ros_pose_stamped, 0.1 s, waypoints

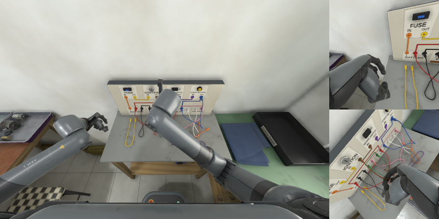R 482 66 273, 31 75 -59, 31 -66 -68, 0, tips 17 50 105, 25 59 108, 6 45 63, -14 42 56. L 469 331 167, 13 -36 -92, -81 -57 11, 10, tips 17 -28 108, 26 -65 109, 6 -44 75, -13 -40 67. Base. Head 0 49. Camera 128 0 699, 66 0 -75, 0 -100 0
right_pose: {position: {x: 0.4819, y: 0.0659, z: 0.2727}, orientation: {x: -0.888, y: -0.080, z: -0.210, w: 0.402}}
right_gripper: {position: 0.0000}
right_thumb: {thumb_x: 0.0171, thumb_y: 0.0503, thumb_z: 0.1053}
right_index: {index_x: 0.0250, index_y: 0.0586, index_z: 0.1077}
right_middle: {middle_x: 0.0056, middle_y: 0.0451, middle_z: 0.0630}
right_ring: {ring_x: -0.0135, ring_y: 0.0425, ring_z: 0.0563}
left_pose: {position: {x: 0.4692, y: 0.3305, z: 0.1674}, orientation: {x: 0.875, y: -0.443, z: 0.142, w: 0.134}}
left_gripper: {position: 0.0101}
left_thumb: {thumb_x: 0.0170, thumb_y: -0.0278, thumb_z: 0.1076}
left_index: {index_x: 0.0256, index_y: -0.0650, index_z: 0.1089}
left_middle: {middle_x: 0.0056, middle_y: -0.0439, middle_z: 0.0748}
left_ring: {ring_x: -0.0131, ring_y: -0.0404, ring_z: 0.0667}
base: {forward: 0.0000, left: 0.0000, turn_left: 0.000}
head: {pan: 0.002, tilt: 0.850}

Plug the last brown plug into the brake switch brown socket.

right_pose: {position: {x: 0.4806, y: 0.0673, z: 0.2735}, orientation: {x: -0.887, y: -0.083, z: -0.208, w: 0.403}}
right_gripper: {position: 0.0002}
right_thumb: {thumb_x: 0.0188, thumb_y: 0.0545, thumb_z: 0.1022}
right_index: {index_x: 0.0242, index_y: 0.0530, index_z: 0.1046}
right_middle: {middle_x: 0.0056, middle_y: 0.0451, middle_z: 0.0639}
right_ring: {ring_x: -0.0134, ring_y: 0.0425, ring_z: 0.0562}
left_pose: {position: {x: 0.4695, y: 0.3306, z: 0.1672}, orientation: {x: 0.875, y: -0.443, z: 0.142, w: 0.135}}
left_gripper: {position: 0.0102}
left_thumb: {thumb_x: 0.0168, thumb_y: -0.0275, thumb_z: 0.1077}
left_index: {index_x: 0.0254, index_y: -0.0651, index_z: 0.1088}
left_middle: {middle_x: 0.0056, middle_y: -0.0440, middle_z: 0.0741}
left_ring: {ring_x: -0.0132, ring_y: -0.0405, ring_z: 0.0670}
base: {forward: 0.0000, left: 0.0000, turn_left: 0.001}
head: {pan: 0.004, tilt: 0.851}
